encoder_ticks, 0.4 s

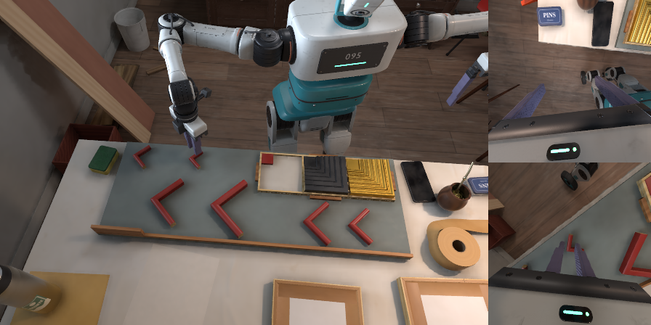R joints 85 116 -79 122 -85 93 65, 233 -515 73, 1 0 -100, 86 51 1, 26. L joints 138 83 -102 124 116 -115 46, 291 365 212, 0 0 -100, 0 -100 0, 128. Torso joints 370. Base. Camera 871 -448 975, -52 8 -85, 16 99 -1
3013,3371,1146,3440,1081,3112,2793,26,3615,2988,884,3455,3368,739,2575,128,370,0,0,2048

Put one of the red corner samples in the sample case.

3006,3369,1135,3440,1074,3099,2794,26,3615,2987,883,3455,3368,739,2575,128,370,0,0,2048
